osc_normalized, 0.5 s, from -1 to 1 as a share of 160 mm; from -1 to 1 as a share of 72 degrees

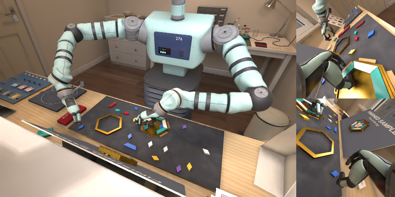R 563 -268 54, 2 3 -100, 57 82 4, 15, tips 15 20 91, 14 58 91, 5 37 62. L 432 -7 14, 5 -10 -99, -47 87 -11, 15, tips 14 -20 90, 14 -59 91, 6 -36 60. Base. Camera 891 210 543, -74 -33 -59, -41 91 1

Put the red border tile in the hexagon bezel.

[0.000, 0.000, 0.000, 0.000, 0.000, 0.000, 0.61, 0.000, 0.000, 0.000, 0.000, 0.000, 0.000, 0.000, 0.000, 0.000, -0.021, -0.059, 0.146, 0.007, -0.001, -0.021, 0.62, 0.000, 0.000, 0.000, 0.000, 0.000, 0.000, 0.000, 0.000, 0.000, 0.000, 0.000, 0.000]
